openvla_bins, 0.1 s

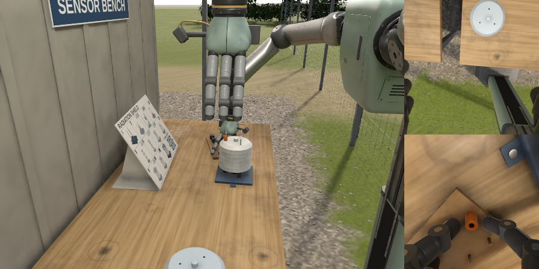R 123 70 1476, -3 94 35, -58 26 -77, 22, tips 0 -21 145, 23 103 129, 0 19 146, -23 102 129. L 46 -67 600, 0 93 38, 15 -38 92, 126, tips 0 76 145, 23 -74 147, 0 -74 147, -23 -74 147. Base. Camera 660, 0 -93 -38

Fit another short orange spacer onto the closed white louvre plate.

128 128 129 128 128 128 45 128 128 128 128 128 128 128 128 128 128 128 128 128 128 128 128 128 128 255 128 128 128 128 128 128 128 128 128 128 128 128 128 128 128
